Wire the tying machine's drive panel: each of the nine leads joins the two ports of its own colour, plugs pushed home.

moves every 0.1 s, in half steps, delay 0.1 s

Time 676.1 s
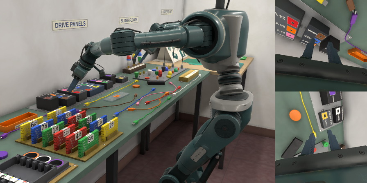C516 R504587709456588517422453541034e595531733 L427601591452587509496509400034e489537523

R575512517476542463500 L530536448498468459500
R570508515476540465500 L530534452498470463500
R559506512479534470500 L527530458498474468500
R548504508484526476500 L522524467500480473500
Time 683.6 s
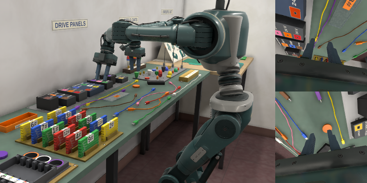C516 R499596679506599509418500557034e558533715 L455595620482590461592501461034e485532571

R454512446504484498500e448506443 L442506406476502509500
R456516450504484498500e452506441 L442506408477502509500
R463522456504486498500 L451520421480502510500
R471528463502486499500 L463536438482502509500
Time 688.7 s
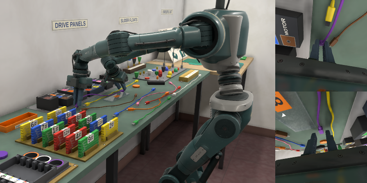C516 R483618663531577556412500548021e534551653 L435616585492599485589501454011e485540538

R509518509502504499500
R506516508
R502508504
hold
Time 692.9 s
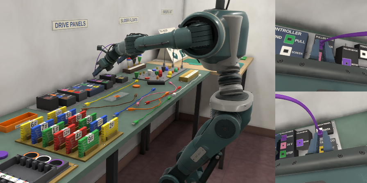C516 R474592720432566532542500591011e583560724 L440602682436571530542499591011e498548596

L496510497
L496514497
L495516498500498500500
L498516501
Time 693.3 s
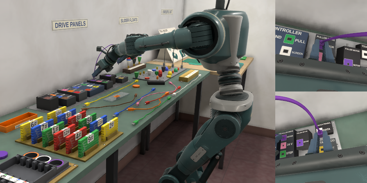C516 R474592720432566532542500591011e583560724 L440604682436571530542499591011e499549596

L501518502
L500522500499500498500
L500532500498502496500
L500542500497500493500
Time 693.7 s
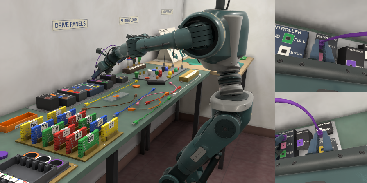C516 R474592720432566532542500591011e583560724 L439606682435570530541499591011e500551598

L500550500
L499552498497500490500
L499552498
hold
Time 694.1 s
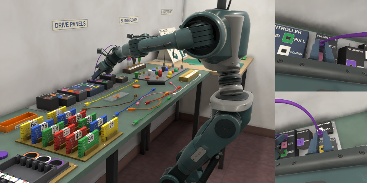C516 R475591720432565532542500591011e583560724 L440608682436571529541500591012e502552599

L499536498
L500522500501502497500
L500508500502502499500
L500504500500500500500
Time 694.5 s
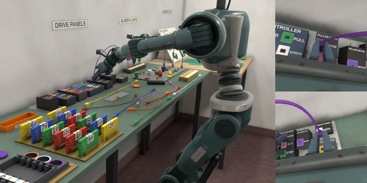C516 R474592720432566532542500591011e583560724 L439608682436571530542499591011e501552598

hold
hold
hold
L500504500500500500517
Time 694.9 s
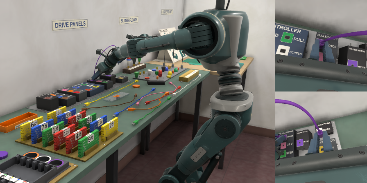C516 R474592720432566532542500591011e583560724 L439608682436571530541499591011e501552598

hold
hold
hold
L501498497
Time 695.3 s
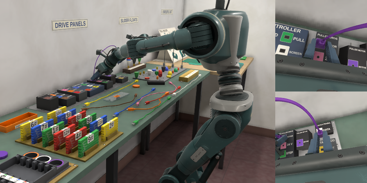C516 R474592720432566532542500591011e583560724 L439608682436571530541499591028e501552598

L508490494
L518476491
L536456483e467474463
R499500498 L552440475e461462450
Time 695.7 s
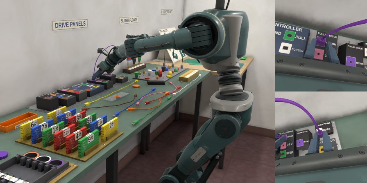C516 R474592720432566532542500591011e583560724 L442605681436571530542499591028e498551595

R496502491 L563430470e464460448
R489504481 L567426468e471458458
R479506466 L567424468e477460462
R471506449 L566426466e482462467
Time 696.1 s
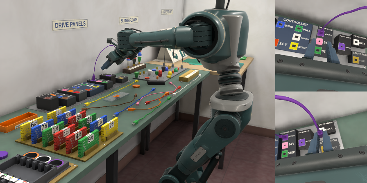C516 R472593717432566532542500591011e582561723 L456589674436571530542499591028e491542585

R466506439 L558428459e483458464
R464508435 L546432449
R465514441 L529446431
R472518451 L512460414
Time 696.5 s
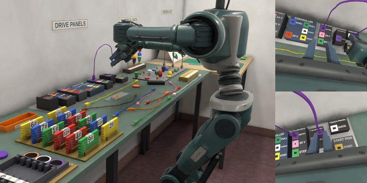C516 R465594704432566532542500591011e572563717 L468574664436571530542499591028e487534577

R483522468 L501472404
R491526482 L496478409e488488410
R497522493 L496486431e495488434
R499514498 L497494457e498490454
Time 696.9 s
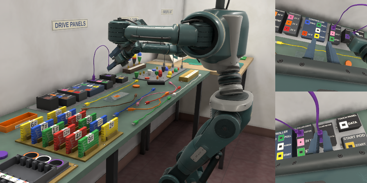C516 R461599698432566532542500591011e567566712 L469568645436571530542499591028e483531559

R501508502e501500502 L498498481
hold
hold
hold
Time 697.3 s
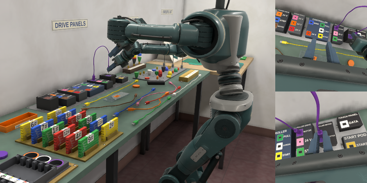C516 R461600698432566532542500591011e567567712 L468568641436571530542499591028e483528553

hold
R500504500502500499500
R501510502
R499516503
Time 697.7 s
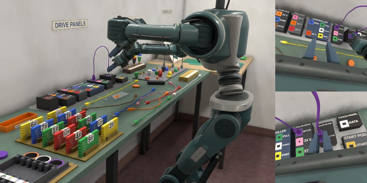C516 R461601698432566532542499591011e567567711 L468568641436571530542500591028e483529553

R498518501
R500516500
R500516500
R501522502499500498500
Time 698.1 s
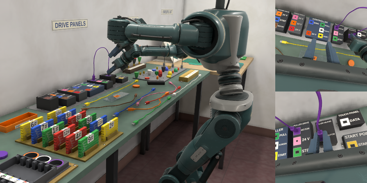C516 R461605698432566532542499591011e567568711 L468568641436571530542499591028e483529553

R500532500499500494500
R501536502
R501538502497500495500
R501540502
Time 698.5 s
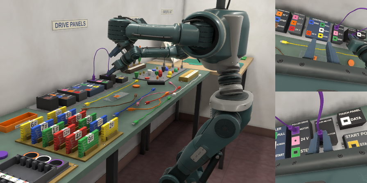C516 R461607698432565533542498591011e567569710 L469567641436571530542499591028e483529553

hold
hold
R501536502
R501522502497500493500
R503508501498500496500
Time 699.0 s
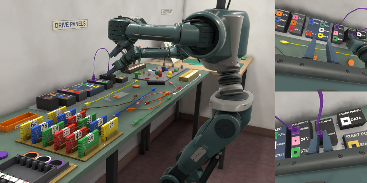C516 R461607698431565533542499591011e567570710 L469567641436571530542499591028e483529553

R503504501
hold
hold
hold
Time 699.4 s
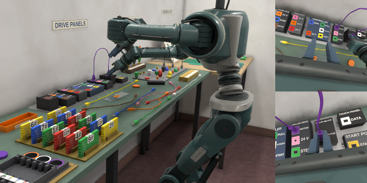C516 R461607698431565532542499591011e568570710 L468568641436571530542499591028e483529553

R502504499499500498517 L502504499499502498506
R504502500 L505506496496504497500
R512494497 L511508490491506495500
R526480490 L516512488485510492500
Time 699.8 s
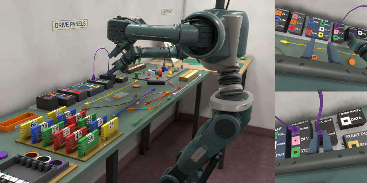C516 R461607698431565532541499591011e568570710 L469569640438573530544501590034e483529552

R550456476e521486525 L524514484480514490500
R564440472 L525518483474518488500
R568438472501498497500 L526524481473520486500
R572442474499492494506 L526522481473518486500
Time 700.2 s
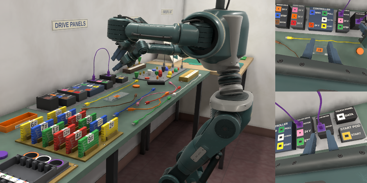C516 R472597693432566532541499591028e572567715 L474572637447582523554511583034e483528552

R571458486495480485500 L528520480471518485500
R569476500491468477500 L526520481471520485500
R568490512493458472500 L524522482473520486500
R566498517493452468500 L524520482473518486500
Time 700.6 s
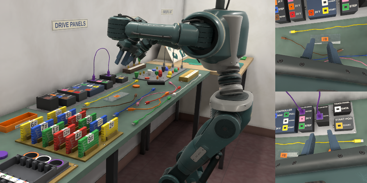C516 R488589691436575517525498597034e582562722 L480577633459590512567521571034e483527554

R564504518496452464500 L526520481473518484500
R562506519499452465500 L524520482473518484500
R560508518503450465500 L524520480472518487500
R560510518506450466500 L524520482472520487500
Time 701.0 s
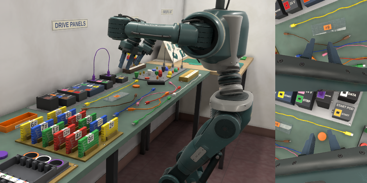C516 R502590695455589496488498599034e592554729 L485581628470595498579526556034e483527557

R560512518508452465500 L526520481473520486500
R560510518512452465500 L526520481473518486500
R561510520516450468500e500482504 L524518482473518486500
R561510520517450472500e500480504 L524518482473518484500e505490529
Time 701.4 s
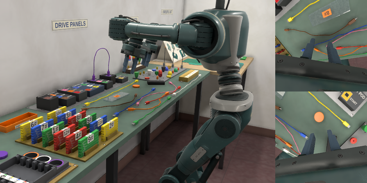C516 R515592699482598491453499588034e594550731 L491586624478596482588527538034e483528562

R561510520520452473500 L524520480471518485500e506480531
R559510521525452473500 L524518482472520487500e507478534
R559510521526452476500 L526518481473520486500e509480538
R559510521528452480500 L524518482473518486500e510480535
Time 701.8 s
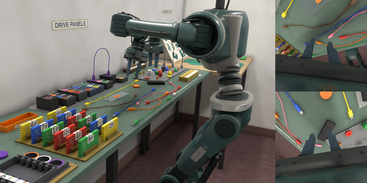C516 R528594704504600505424500565034e594546731 L496590620485592464595523519034e485525569

R559510521529452482500 L524520482473518486500e513486540
R559510521530452483500 L524520482473518486500e514486538
R557510522532452487500 L521522483473518486500e515490540
R553510523533452491500 L519526484476518487500e513510540
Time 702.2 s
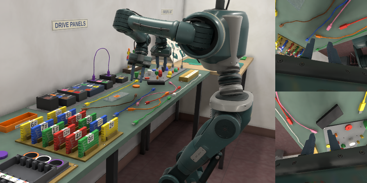C516 R541596708510595529405500533034e598545732 L502594616488585448599515502034e487522577

R547510524535452494500 L516532488480514490500
R543514524534452497500 L512540492482512491500
R539526521530454499500 L508546494483512493500
R534540515529458501500 L505546496486510494500
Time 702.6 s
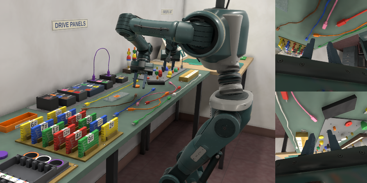C516 R551599713498584554400500496034e606543733 L504602614489577437599506489034e490526585

R528556507526462503500 L504542498488508494500
R522562500522468505500 L502534499491506495500
R517550498518476505500 L502522499494504496500
R510532497511484504500 L502512499
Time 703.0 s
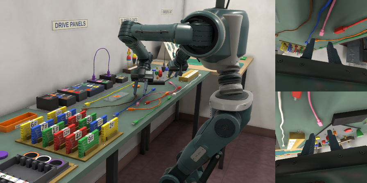C516 R557611714480573565405501470034e614547732 L505610613488571431599501484034e492534589

R504514498 L502506499499502498500
L500502500
R500500500500500500500
hold
R501502502500500500487 L499500498501500502487
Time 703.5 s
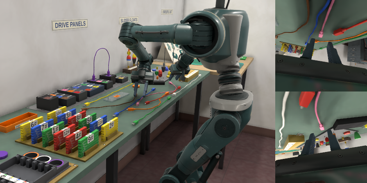C516 R558614714476571567406501465034e616548732 L505612613488571431598499482034e493535590

R497506508 L497506493501498502500
R494510514499498498500 L495514489500496500500
R489518519499496498500 L492524484500494500500
R486524522500496500500 L493528481500494500500
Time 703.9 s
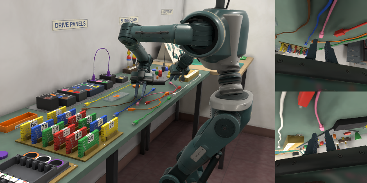C516 R558615716476571566407502464021e616548732 L505613612489571431599500484021e492536589

R491526518 L496528482
R496522511 L497524488e499506498
R498516505 L499518494
R497510504 L501510497
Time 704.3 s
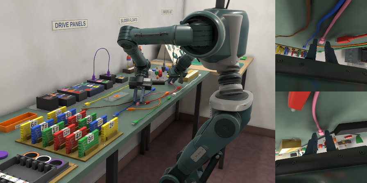C516 R556620719475571566407502463021e616549732 L503619608490571430599500487021e491539587

L499504498
R498504501
hold
R498504501499498498479 L499504498500500500479
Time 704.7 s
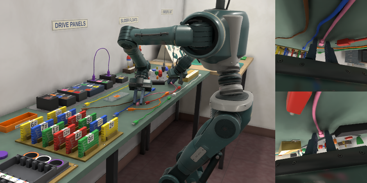C516 R556621720475571566407502463021e616549732 L504620608490571430599500486021e492539588

hold
hold
hold
hold
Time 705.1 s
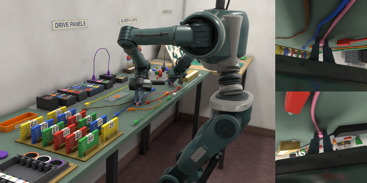C516 R555621720474571565408502462011e616549732 L504620608490571430599500486011e492539588

hold
R504494500497506499500 L500494500503498501500
R505482497495510498500 L499484503505496502500
R503458492489516496500 L500466509509494505500
R500440487485522496500 L500452513512492506500
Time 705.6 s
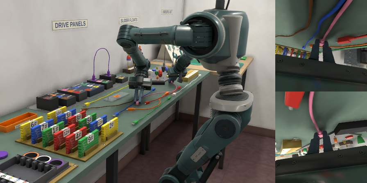C516 R556618719478573564406502467011e617549732 L503618609491573432599502488011e491538586

R485432487480532496500 L490442516515490508500
R468432489478538495500e455480508 L478438519518488509500
R447432492471544496500 L460436524521484512500
R434432492469548499500 L445436529525482515500
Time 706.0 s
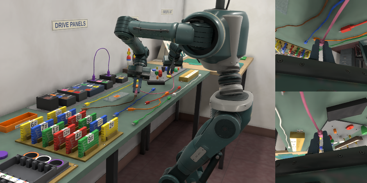C516 R551604717496583556400501491011e612545733 L500605613491580441600509497011e488529582

R429434490468550502500 L435438531527480516500e493450461
R426434489469548504500 L431438531529480515500e495452462
R423438488468548507500e437468495 L429438532529480515500
R419446488469548510500e441454493 L428442530527480516500
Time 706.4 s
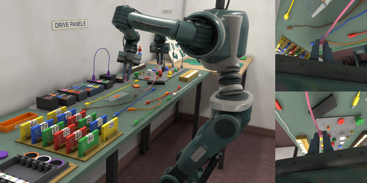C516 R535589715511594533404501528011e597542733 L486590619489590458597519515011e487518573

R408462489471548514500e440470487 L424454526528482517500
R396480488473548517500e435494480 L416468520528482517500
R389492487476546518500e435508476 L407482514527480516500
R387498487478546519500e436506473 L401494510527482514500
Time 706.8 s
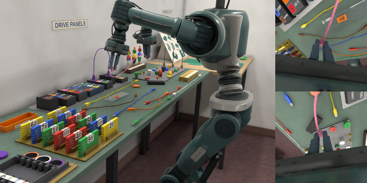C516 R514582712508599508420501560011e583535730 L469581624482595475591525534011e486513567

R385498486480548523500 L398496509527482516500
R383498487482548527500 L400498508527482516500
R383498487484548527500 L400498508527482516500
R381500488487548528500 L400498508527482516500e496514491
